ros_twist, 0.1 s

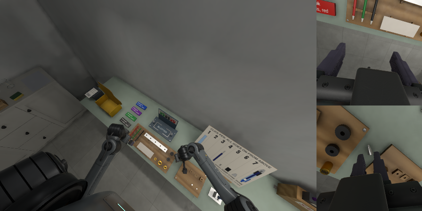R 352 -71 59, -6 -6 -100, 71 -70 0, 20. L 234 314 211, 0 0 -100, 0 -100 0, 94. Base. Camera 216 37 970, 42 28 -86, 55 -84 0

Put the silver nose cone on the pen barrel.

right_twist: {linear: {x: -0.005, y: -0.006, z: -0.083}, angular: {x: 0.00, y: 0.00, z: 0.05}}
right_gripper: {position: 0.020}
left_twist: {linear: {x: 0.000, y: 0.000, z: 0.000}, angular: {x: 0.00, y: 0.00, z: 0.00}}
left_gripper: {position: 0.094}
cmd_vel: {linear: {x: 0.000, y: 0.000}, angular: {z: 0.00}}
